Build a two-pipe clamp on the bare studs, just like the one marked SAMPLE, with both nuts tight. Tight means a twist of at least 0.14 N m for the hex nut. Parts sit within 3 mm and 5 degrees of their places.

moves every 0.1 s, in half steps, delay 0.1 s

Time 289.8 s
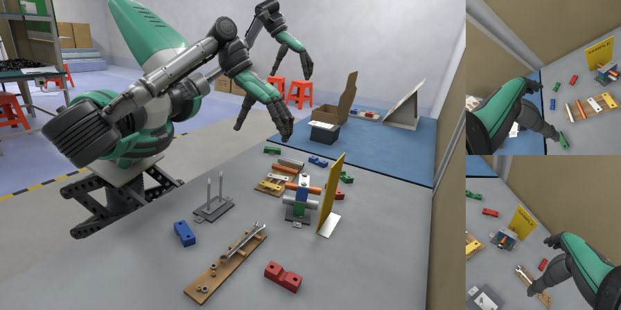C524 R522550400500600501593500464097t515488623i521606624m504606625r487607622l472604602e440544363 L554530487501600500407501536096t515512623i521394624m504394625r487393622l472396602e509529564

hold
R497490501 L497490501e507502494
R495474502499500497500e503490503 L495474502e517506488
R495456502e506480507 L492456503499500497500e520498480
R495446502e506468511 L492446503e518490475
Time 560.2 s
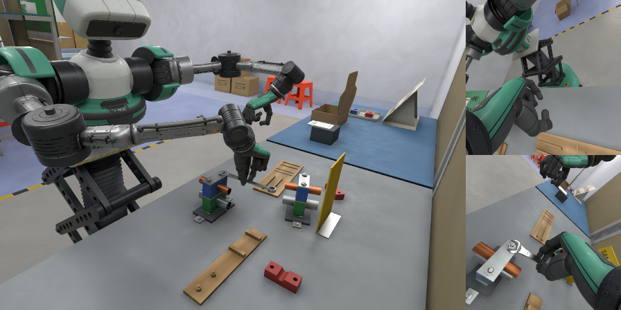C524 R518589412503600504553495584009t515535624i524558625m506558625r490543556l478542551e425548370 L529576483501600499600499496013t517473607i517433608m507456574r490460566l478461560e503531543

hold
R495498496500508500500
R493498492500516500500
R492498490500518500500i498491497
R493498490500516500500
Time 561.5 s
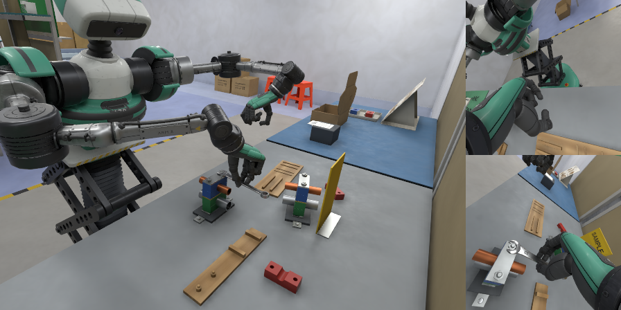C524 R514589408503600503575495566009t515535624i524558626m507559625r490543556l478542551e416545362 L529576483501600499600499496013t517473607i517433608m507456574r490460566l478461560e503531543

hold
hold
hold
R492498494500512500500
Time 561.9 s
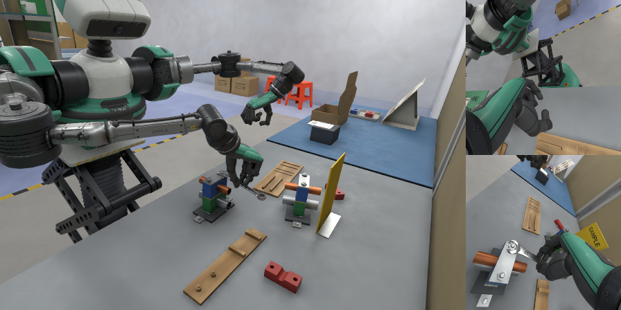C524 R514589408503600503578495563009t515535624i524558626m507559626r490543556l478542551e415545362 L529576483501600499600499496013t517473607i517433608m507456574r490460566l478461560e503531543

R487498490500522500500
R491498491500516500500
hold
hold
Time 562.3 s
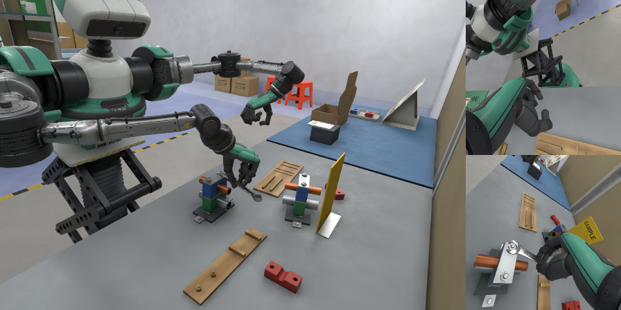C524 R513589406504600503584495554009t515535624i524558626m507559626r490543556l478542551e413544360 L529576483501600499600499496013t517473607i517433608m507456574r490460566l478461560e503531543

R492500494500512500500
R485500489500522500500
R488498492500516500500
hold
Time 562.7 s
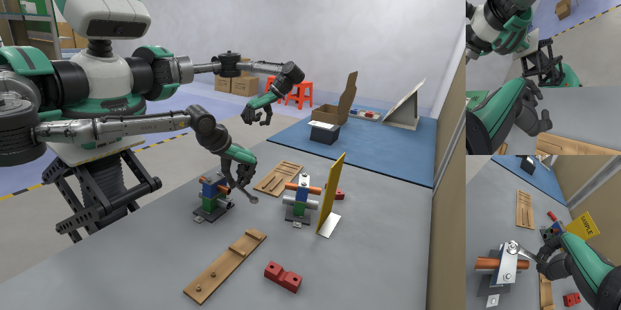C524 R511589405505600503589495546009t515535624i524558626m507560626r490543556l478542551e410542358 L529576483501600499600499496013t517473607i517433608m507456574r490460566l478461560e503531543

hold
hold
R502500501500492500500
R505500502500486500500
R504500502500490500500
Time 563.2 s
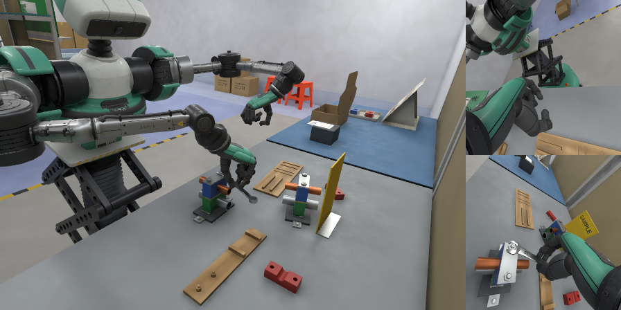C524 R511589405504600503587495549009t515535624i524558626m507559626r490543556l478542551e411543359 L529576483501600499600499496013t517473607i517433608m507456574r490460566l478461560e503531543

R502498501
hold
hold
R504498495
